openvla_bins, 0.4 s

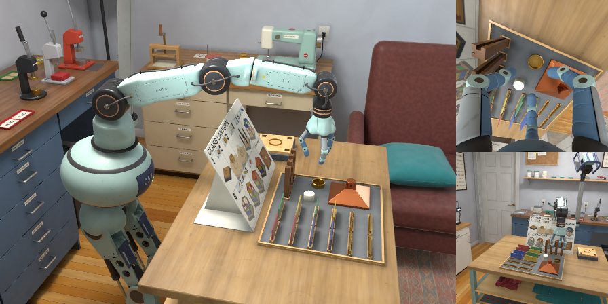R 307 9 1638, 0 88 48, 92 19 -34, 59, tips 0 -37 147, 32 19 146, -32 19 147. Base. Camera 1780, 0 -88 -48

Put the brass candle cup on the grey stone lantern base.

132 167 150 127 133 130 106 128 128 128 128 128 128 128 128 128 128 128 128
